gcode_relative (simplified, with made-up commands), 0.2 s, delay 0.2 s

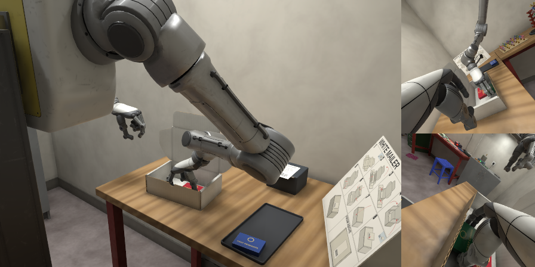R 474 -49 23, 0 0 -100, -2 100 0, 69, tips 12 9 134, 26 93 135, 7 94 135, -11 46 60. L 486 169 184, 7 -33 -94, -18 92 -34, 12, tips 16 -31 122, 18 -70 124, 7 -47 80, -11 -43 71. Base. Camera -362 -635 618, 80 49 -34, 52 -85 1

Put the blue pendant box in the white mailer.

T1 G91 G1 X0.0 Y0.0 Z0.0 A0.0 B0.0 C0.0 S81.7
T1 M100 (ring) 0.0 -1.3 5.7
T2 G91 G1 X0.0 Y0.0 Z0.0 A0.0 B0.0 C0.0 S11.9
